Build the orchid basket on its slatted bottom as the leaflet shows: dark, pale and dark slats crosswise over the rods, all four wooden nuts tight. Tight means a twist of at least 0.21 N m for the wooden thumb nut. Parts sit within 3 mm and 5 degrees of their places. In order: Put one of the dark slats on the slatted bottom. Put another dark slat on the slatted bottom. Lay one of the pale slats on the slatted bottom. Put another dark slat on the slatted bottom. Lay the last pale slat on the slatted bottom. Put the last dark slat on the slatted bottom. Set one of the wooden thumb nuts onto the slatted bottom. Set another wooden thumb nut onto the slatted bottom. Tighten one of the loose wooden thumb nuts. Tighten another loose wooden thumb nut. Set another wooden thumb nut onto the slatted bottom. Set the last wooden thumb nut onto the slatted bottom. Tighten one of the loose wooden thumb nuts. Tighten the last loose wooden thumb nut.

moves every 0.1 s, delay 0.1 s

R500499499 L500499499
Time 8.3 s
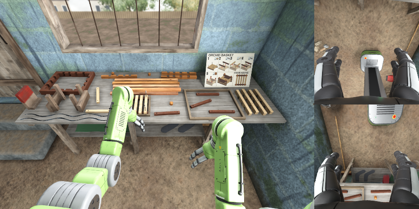C546 R557665321500600500400500495126t518426647i518574647m482574647r482426647e547629249 L461673372500600500600500505126t518574647i518426647m482426647r482574647e453627297 E497546

R500502499 L500502499
R499509499e500510501 L500509499e500508501
R499517499e500518501 L499517498e500517500
R500523499e500523501 L500522499e500521500
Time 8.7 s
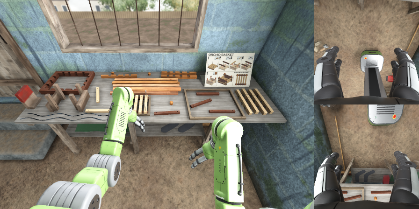C546 R557666321500600500400500495126t518426647i518574647m482574647r482426647e547629249 L461674373500600500600500505126t518574647i518426647m482426647r482574647e453626297 E497546

R500524499e500524501 L500523500e500521500
R500522499e500523501 L500522499e500521500
R500517499e500519501 L499518498e500520501
R500510499e500513501 L499510498e500516502
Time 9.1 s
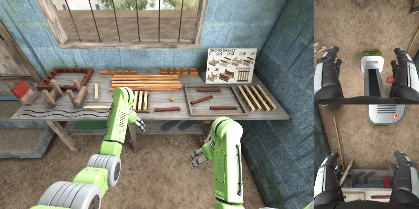C546 R557666321500600500400500495126t518426647i518574647m482574647r482426647e547629249 L461675372500600500600500505126t518574647i518426647m482426647r482574647e453626297 E497546

hold
hold
L500499499
hold
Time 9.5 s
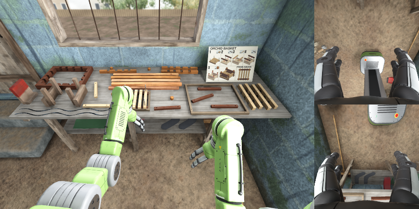C546 R557665321500600500400500495126t518426647i518574647m482574647r482426647e547629249 L460673372500600500600500505126t518574647i518426647m482426647r482574647e453627297 E497546

hold
R491499505500491500500t500505500i500495500m500495500r500505500 L500495499t500495500i500505500m500505500r500495500
R481498512500481500500t500510500i500490500m500490500r500510500e499490510 L500490499t500489500i500511500m500511500r500489500e499498502
R473496518500474500500t500511500i500489500m500489500r500511500e498483514 L500492499t500489500i500512500m500512500r500488500e501498502
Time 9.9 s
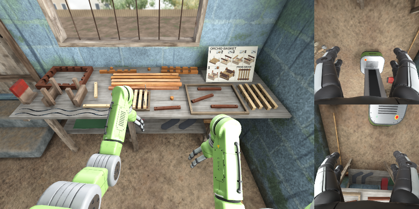C546 R554665323500600500401500485125t518430647i518570647m482570647r482430647e547629250 L460672373500600500600500505125t518570647i518430647m482430647r482570647e453627297 E497546

R470495521501471500500t500509500i500489500m500489500r500511500e497485517 Lt500491500i500511500m500511500r500489500
R475496517501476500500t500507500i500489500m500489500r500511500e497490516 Lt500494500i500511500m500511500r500489500e500498501
R484497511501483500500t500505500i500489500m500489500r500511500 Lt500495500i500511500m500511500r500489500
R492498505501491501500t500505500i500489500m500489500r500511500 Lt500494500i500511500m500511500r500489500
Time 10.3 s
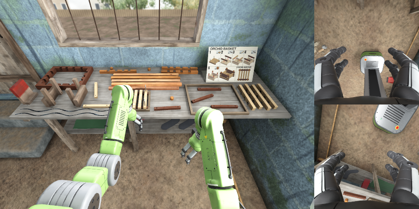C546 R543664331501600499413500450098t518442647i518555647m482555647r482445647e546623256 L461671372500600500600500505098t518558647i518445647m482445647r482555647e454627298 E497546

Rt500506500i500489500m500489500r500511500 Lt500493500i500511500m500511500r500489500
Rt500508500i500489500m500489500r500511500 Lt500492500i500511500m500511500r500489500
Rt500509500i500489500m500489500r500511500 Lt500492500i500512500m500512500r500488500
Rt500509500i500490500m500490500r500510500 Lt500491500i500512500m500512500r500488500
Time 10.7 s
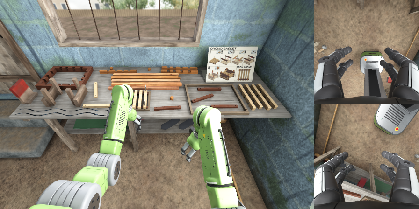C546 R542663332500600500416500446076t518450647i518542647m482542647r482458647e546623258 L461671372500600500600500505075t518549647i518458647m482458647r482542647e453627298 E497546

Rt500509500i500495500m500495500r500505500 Lt500491500i500512500m500512500r500488500
Rt500508500i500497500m500497500r500503500 L499499498t500491500i500511500m500511500r500489500
R499499498t500500499i500497499m500497499r500503499 Lt500489500i500506500m500506500r500494500
Rt500506499i500487498m500487498r500513498 Lt500488500i500504500m500504500r500496500
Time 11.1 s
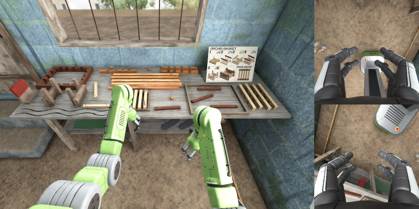C546 R542663332500600500416500446058t518461647i518535647m482535647r482465647e546623258 L460671372500600500600500505050t518538647i518472647m482472647r482528647e453627298 E497546

Rt500503500i500499500m500499500r500501500 Lt500498499i500503499m500503499r500497499
Rt500505500 Lt500494498i500513497m500513497r500487497
Lt500497500i500501500m500501500r500499500
Ri500503500m500503500r500497500 Lt500496501 B501500500
